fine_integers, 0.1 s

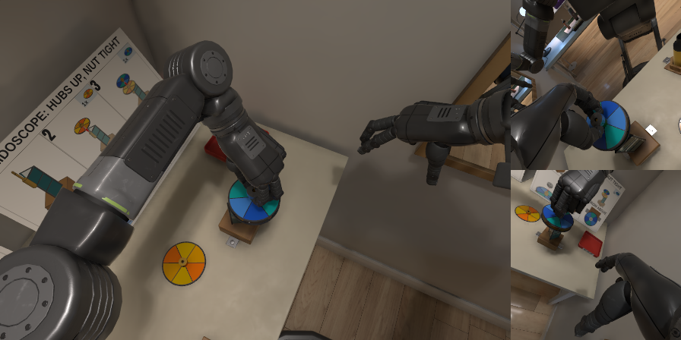R 414 -267 245, 0 0 -100, 83 56 0, 96, tips 15 -12 123, 23 106 124, 6 106 125, -10 41 66, -22 39 60. L 475 -31 202, 0 0 -100, 88 47 0, 14, tips 11 -33 123, 24 -63 125, 5 -62 124, -9 -41 58, -21 -40 53. Base. Camera 256 49 691, 46 -18 -87, -37 -93 -1
41383,-26727,24510,-14796,-27707,-15,9600,1511,-1229,12299,2325,10555,12428,597,10632,12533,-1004,4059,6642,-2157,3886,5978,47511,-3134,20222,-16197,-26896,3,1408,1123,-3329,12289,2422,-6255,12473,479,-6220,12438,-947,-4078,5804,-2117,-4033,5268,0,0,0

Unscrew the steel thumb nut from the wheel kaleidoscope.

41374,-26769,24514,-14799,-27700,-17,9600,1492,-1200,12307,2328,10559,12427,550,10633,12533,-983,4024,6669,-2141,3882,5962,47474,-3236,20320,-13205,-28569,14,0,2089,-7141,10154,2027,-4179,11588,503,-4302,11471,-949,-4152,5673,-2100,-4097,5203,4,-15,-5
